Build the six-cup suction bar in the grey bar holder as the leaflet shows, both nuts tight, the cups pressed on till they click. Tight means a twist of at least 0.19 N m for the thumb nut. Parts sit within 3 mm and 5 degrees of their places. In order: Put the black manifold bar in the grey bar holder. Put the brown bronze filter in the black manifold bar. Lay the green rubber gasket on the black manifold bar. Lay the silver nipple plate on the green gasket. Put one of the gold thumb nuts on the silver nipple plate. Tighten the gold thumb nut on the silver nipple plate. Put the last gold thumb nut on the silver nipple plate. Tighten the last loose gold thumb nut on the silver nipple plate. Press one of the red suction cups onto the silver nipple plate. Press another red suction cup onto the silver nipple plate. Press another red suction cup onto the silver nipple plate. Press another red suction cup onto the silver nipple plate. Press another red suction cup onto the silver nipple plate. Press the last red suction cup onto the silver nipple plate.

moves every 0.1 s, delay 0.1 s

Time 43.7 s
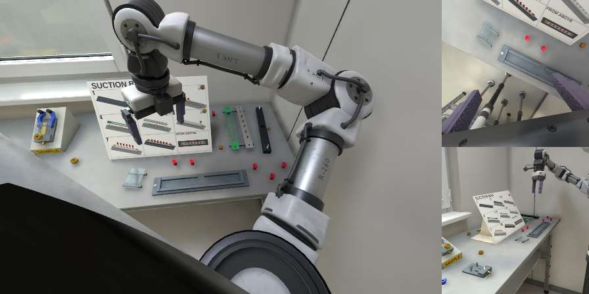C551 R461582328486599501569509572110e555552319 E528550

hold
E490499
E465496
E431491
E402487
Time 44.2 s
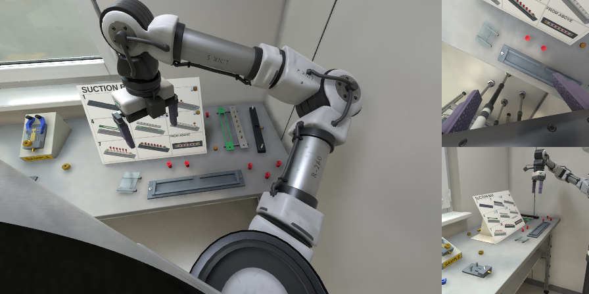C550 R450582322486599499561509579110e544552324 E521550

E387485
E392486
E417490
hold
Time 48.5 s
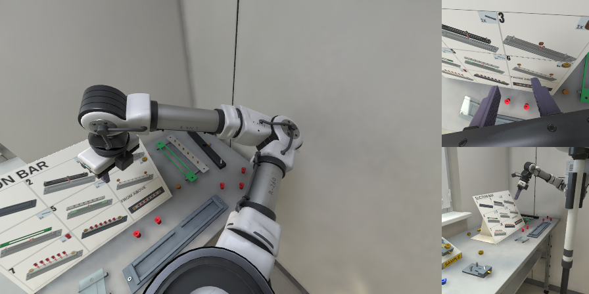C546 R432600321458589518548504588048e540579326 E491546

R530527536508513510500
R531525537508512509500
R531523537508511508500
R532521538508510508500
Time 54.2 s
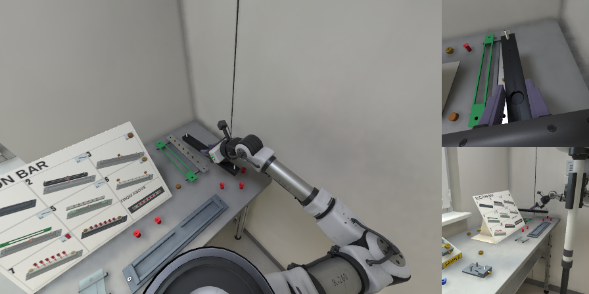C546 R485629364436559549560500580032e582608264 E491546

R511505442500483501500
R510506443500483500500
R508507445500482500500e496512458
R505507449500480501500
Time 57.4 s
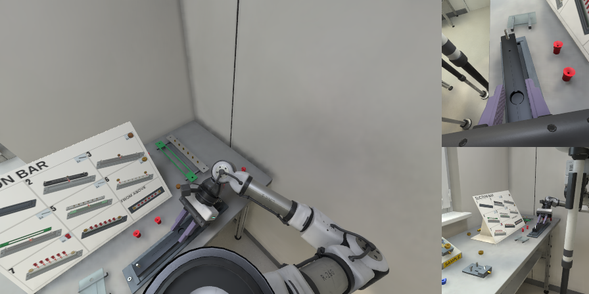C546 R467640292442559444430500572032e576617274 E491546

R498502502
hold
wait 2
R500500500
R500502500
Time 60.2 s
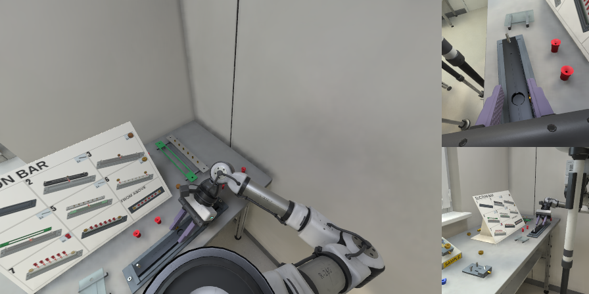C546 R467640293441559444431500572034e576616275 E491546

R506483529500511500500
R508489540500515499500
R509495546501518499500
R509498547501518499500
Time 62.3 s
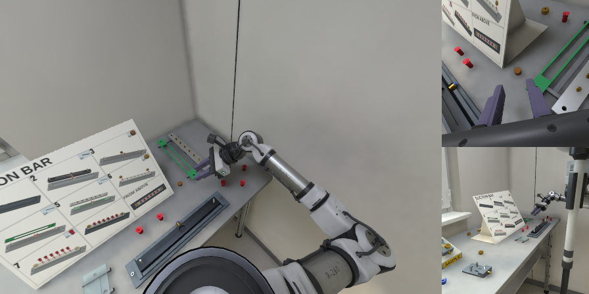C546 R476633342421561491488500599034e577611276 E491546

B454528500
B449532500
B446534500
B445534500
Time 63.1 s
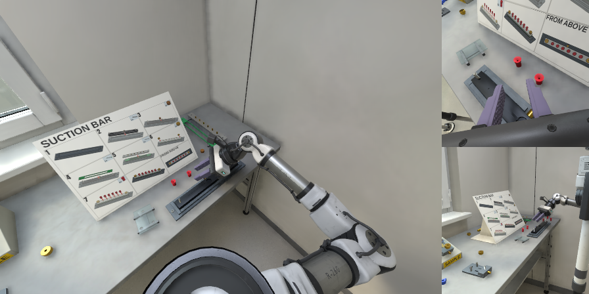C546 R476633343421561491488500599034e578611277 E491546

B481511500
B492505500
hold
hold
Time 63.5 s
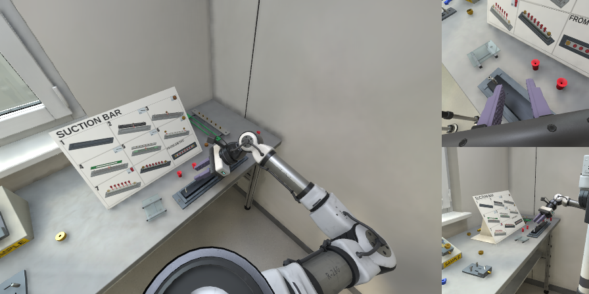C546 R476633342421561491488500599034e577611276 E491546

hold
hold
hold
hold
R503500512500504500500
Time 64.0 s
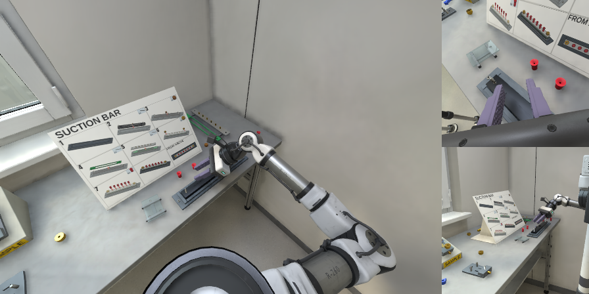C546 R476633342421561491488500599034e577611277 E491546

R506500524500509499500
R509500535500514499500
R510500541500516499500
R511499545500517499500
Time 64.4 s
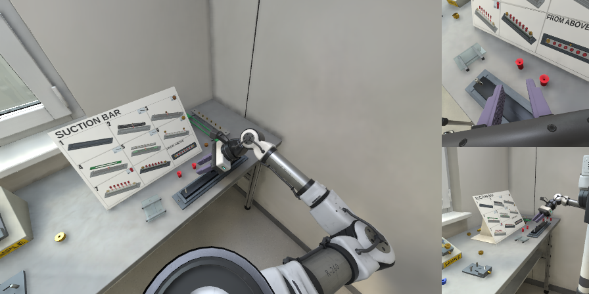C546 R479633354421562502503500600034e577609279 E491546

R512499546500518499500
R513500546500518499500
R512500544500517499500
R511501541500516498500
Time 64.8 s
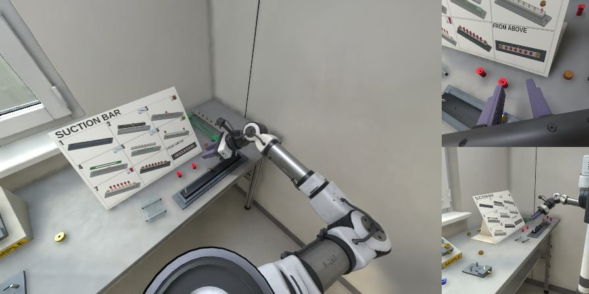C546 R483633373425563521528501596034e576605285 E491546

R510501537500515498500
R509502531500513499500
R508503525500510500500
R505505518500507500500
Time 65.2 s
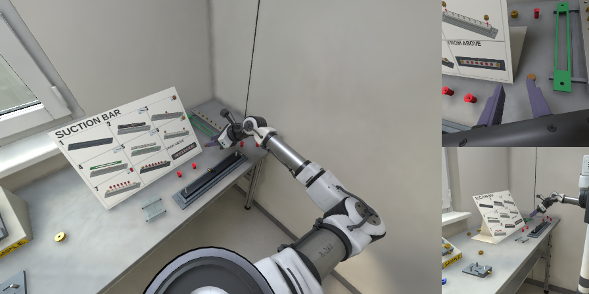C546 R487633388432564535546501589034e574602290 E491546

R503506512501505499500
R502505506501503499500
hold
hold
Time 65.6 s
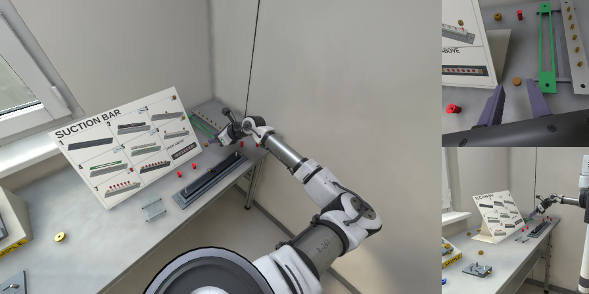C546 R488635392434564540552500586034e573602291 E491546

hold
R491508505
R482517510
R479522511
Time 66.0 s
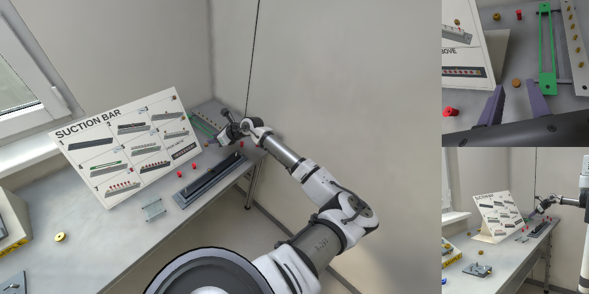C546 R484639394434564539551500586034e571603294 E491546

R484521509
R489518506
R494515504
R497509502
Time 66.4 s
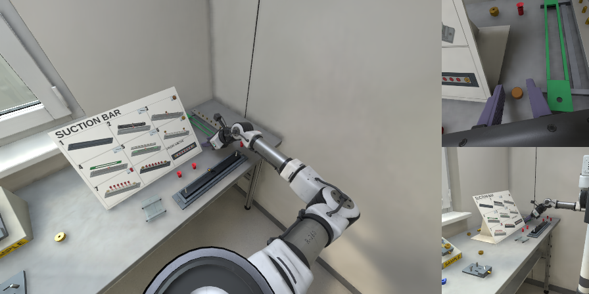C546 R479647397434564540551500586034e567607297 E491546

R499504501
R500501500
hold
R500500500499500500466
hold
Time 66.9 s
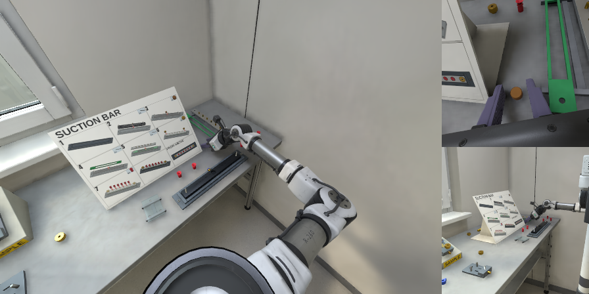C546 R479648397434564540552500586034e567607298 E491546

hold
hold
hold
hold
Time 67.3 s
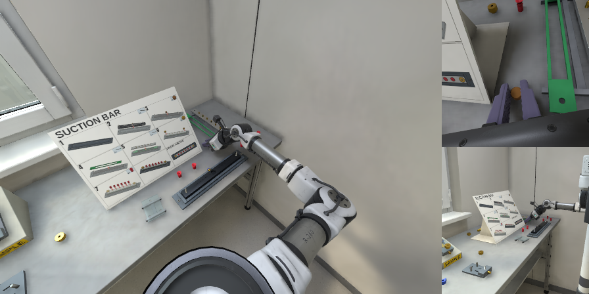C546 R479648397434565539552500586016e567607298 E491546

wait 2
R501492499
R503483497500501500500
R508476491500502500500
R514475483500503500500
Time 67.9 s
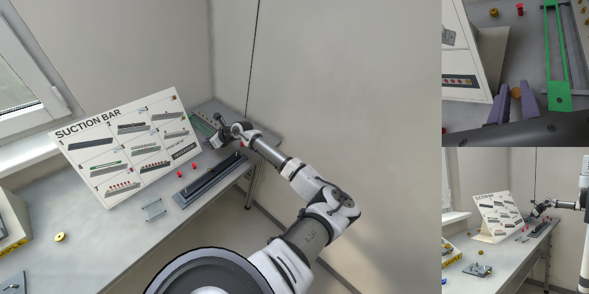C546 R480642395435565540553500585016e569604296 E491546

R521482472500505500500
R523491463500506501500
R515496456500508501500e522498455
R505498453500509500500e518497458
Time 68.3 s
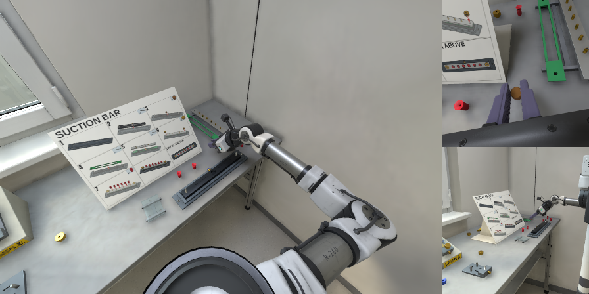C546 R489637381439564546561500580016e579601281 E491546

R500497452500509500500e514496461
R500496453499508500500e511499462
R503497458499506500500
R507499463500504500500
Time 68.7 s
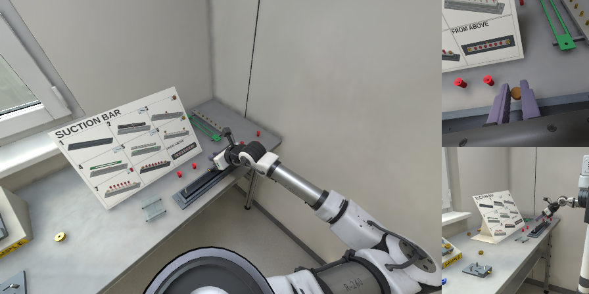C546 R491635360446564554570500571016e585600264 E491546

R509501469500502500500
R508503475500501500500
R506507484499501500500
R503509490
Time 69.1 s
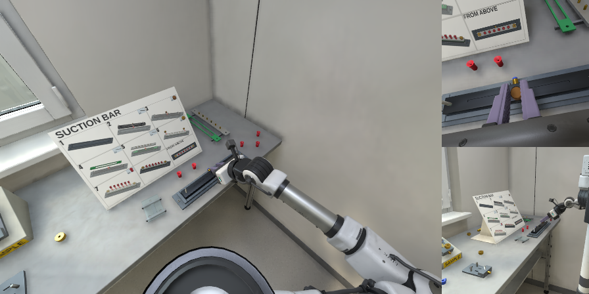C546 R494636351447564555572500570016e586601251 E491546

R501506495
R500502499500500500500
hold
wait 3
R501500500
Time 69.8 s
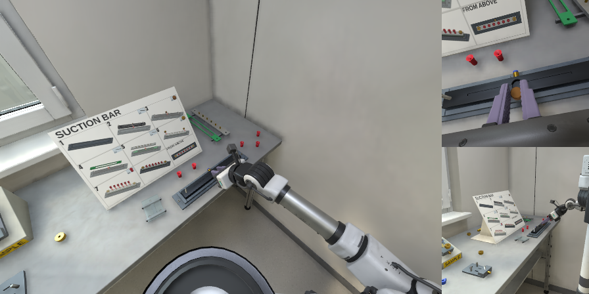C546 R494638350447564555572500569016e586602250 E491546

hold
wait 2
R495502506
R491503511501500499500
R491504511
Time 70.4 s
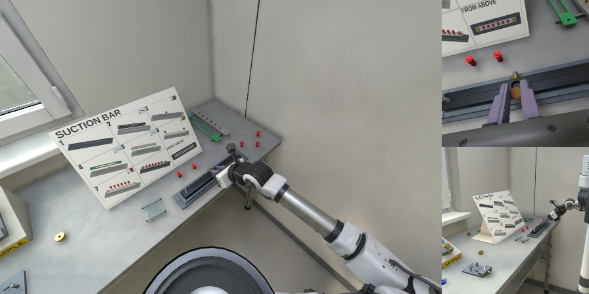C546 R492639352447564555572500570016e585603253 E491546

R494505507
R497505503
R499505501
R500505500
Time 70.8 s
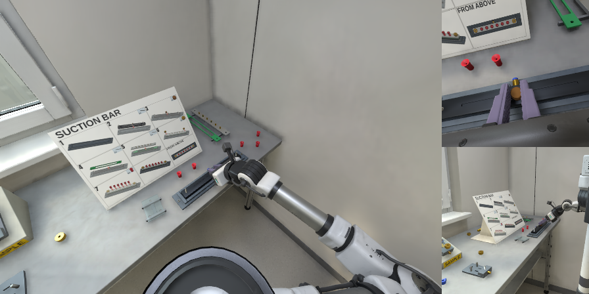C546 R491641354447564556572499569016e584605256 E491546

R500504500
R500503500
hold
hold
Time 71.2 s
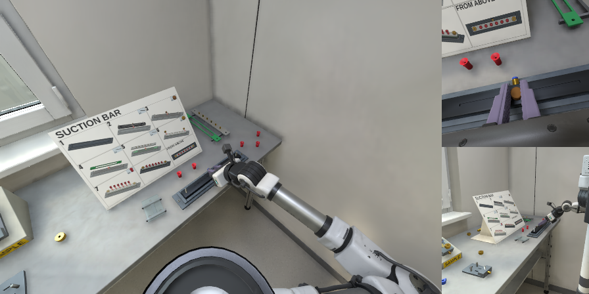C546 R490642354447564556572499569016e584606256 E491546

R500501500500500500515
R500501500500500500510
hold
hold
R500500500
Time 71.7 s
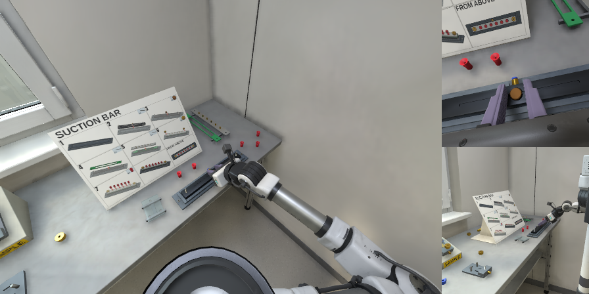C546 R490642354447564556572499569026e584606256 E491546

R500492500
R500482502500500499520
R498477510
R497480521
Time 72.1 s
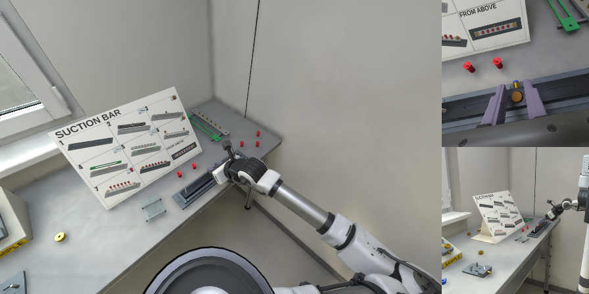C546 R490636356448564556572499569028e585603259 E491546

R495491535
R494500547
R495506554
R498508556501501501500
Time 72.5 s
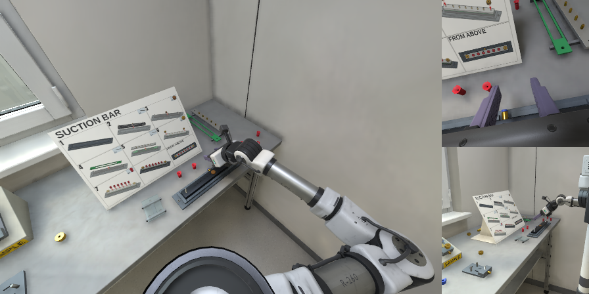C546 R488634374447565555572499570046e581601275 E491546

R500506556
R501504555
R498500555500500499500
R493496554498501498500
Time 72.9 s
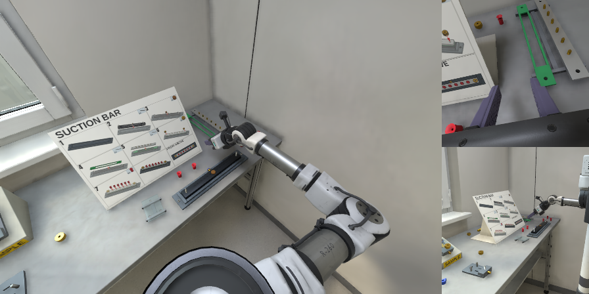C546 R486636397447564555572500569046e573601292 E491546

R486492552497501497500
R481491549496501496500
R479491545495500495500
R478493540495500495500
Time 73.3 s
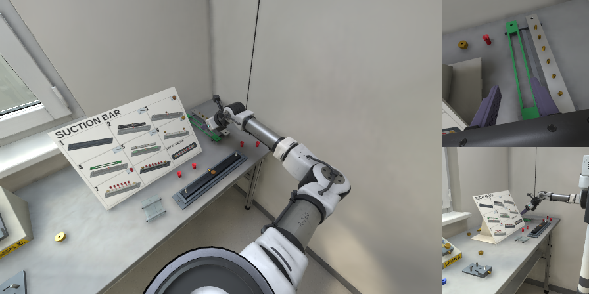C546 R479633418451571551572500569046e558594312 E491546

R481495533496501496500
R484498526497501496500
R488501519498501497500
R491504513499500498500
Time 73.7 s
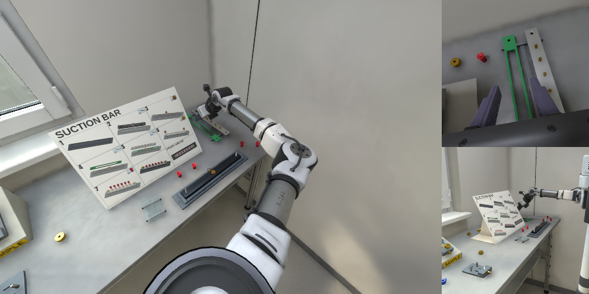C546 R471632429455576547572500569046e544589323 E491546

R497504506
hold
R501500500
hold
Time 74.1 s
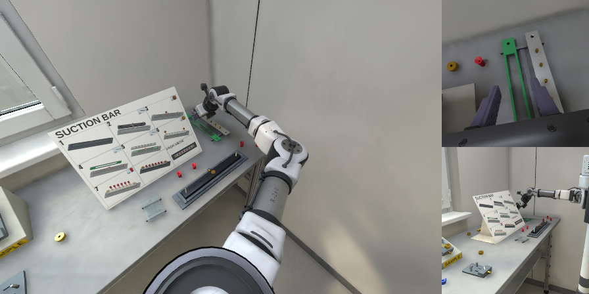C546 R470633430455576547572500569046e542590324 E491546

R499502501
R493510506
R487519512
R485525513
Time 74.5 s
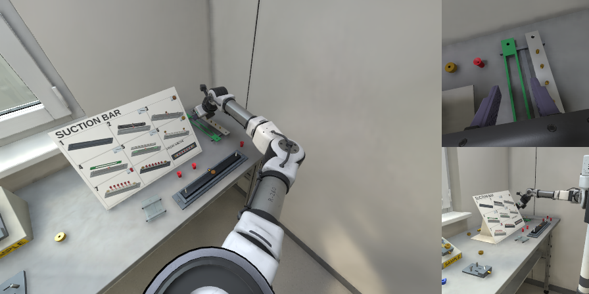C546 R467637433455576547572500569046e538591326 E491546

R488525511499500499500
R493520507
R495516504500500500500
R498510502
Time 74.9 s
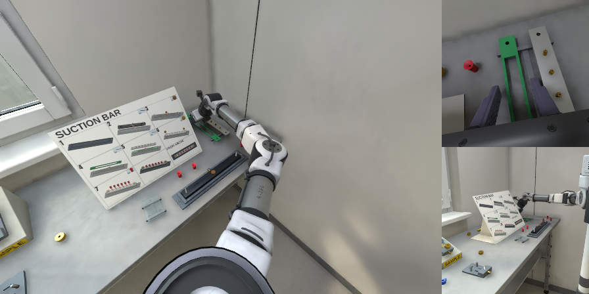C546 R463646436456577546572500569046e531595329 E491546

hold
hold
R500500500500500500460
R500501500500500500460
R500500500500500500460
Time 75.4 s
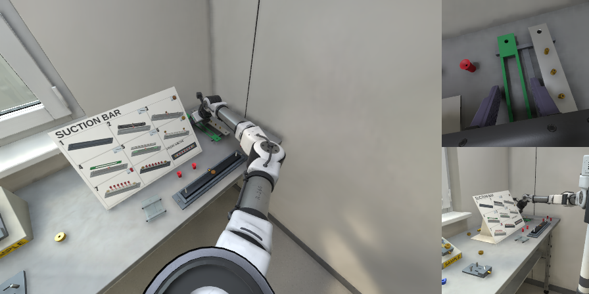C546 R463647436456577546572500569046e531596329 E491546

hold
R500500500500500500468
hold
R500500500
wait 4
R501491499500501500500
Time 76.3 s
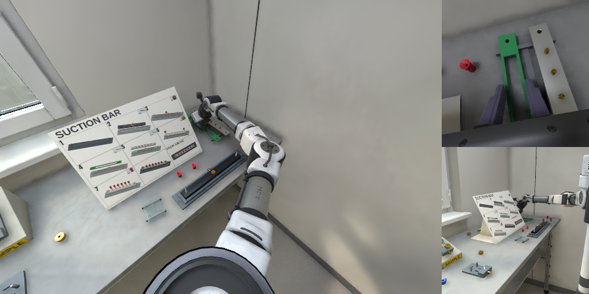C546 R463647436456577546572500569031e531596329 E491546

R504481497500502500500
R512472490500506500500
R519470483500511500500
R526474476500515500500
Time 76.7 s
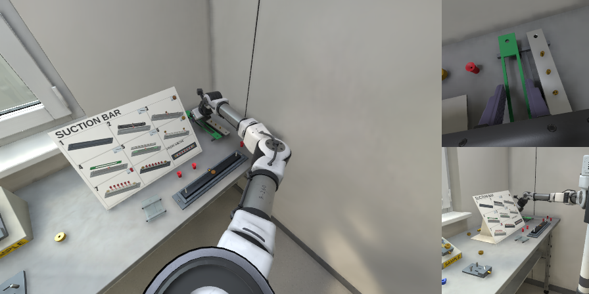C546 R467638434459577549577500564031e539589326 E491546

R528481472499517500500
R529487469499518500500
R527491468499519500500
R526493466500519500500
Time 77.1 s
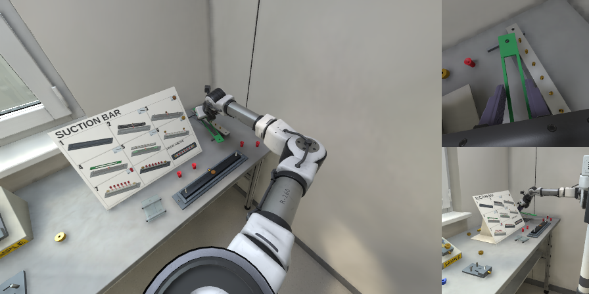C546 R479630422473577558590500543031e554581317 E491546

R524494465500519500500
R521495463499519500500
R518495461499519500500
R514494458499519500500
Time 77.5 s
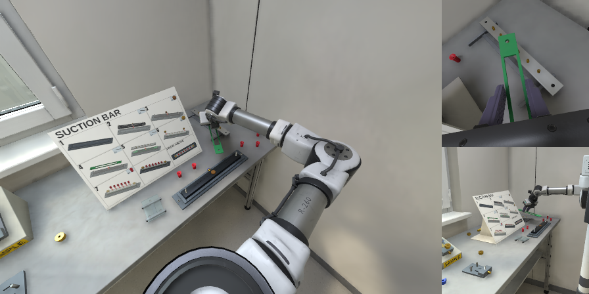C546 R488628407489576564599500516031e564578308 E491546

R511494455499519499500
R508495454499519499500
R506496453500519500500
R503497453500519500500
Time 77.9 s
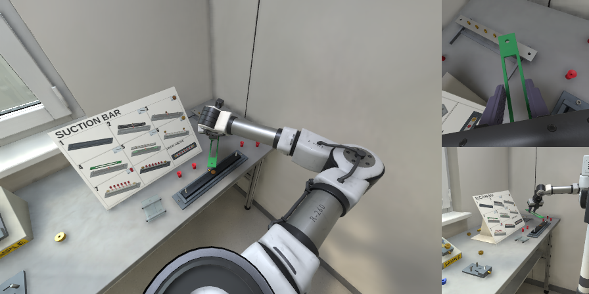C546 R493625388507576564599500489031e568575303 E491546

R502498453499519499500
R502500455499519499500
R503502457499519499500e493497508
R504505459499519500500e493494508
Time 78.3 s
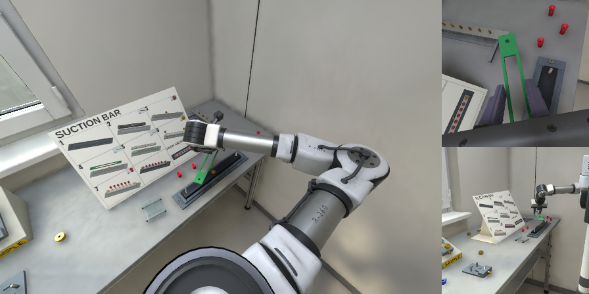C546 R495625368524576560593501462031e567574305 E491546

R504506461499519500500e489483510
R504508464499518499500e487474511
R504509468499516499500e486470510
R504510474499514500500e487475508
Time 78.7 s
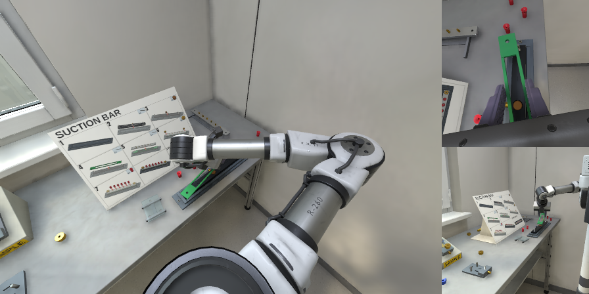C546 R497627353539576552580501440031e562565308 E491546

R503510479499511500500e486481508
R502512485499508500500e489489507
R501512491499505500500e492494506
R501507496e495498503
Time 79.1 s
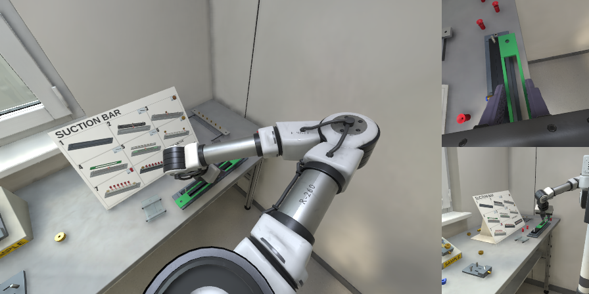C546 R498632345546577545570500429031e558559311 E491546

hold
R500501499500500500500
R500500500
R500500502
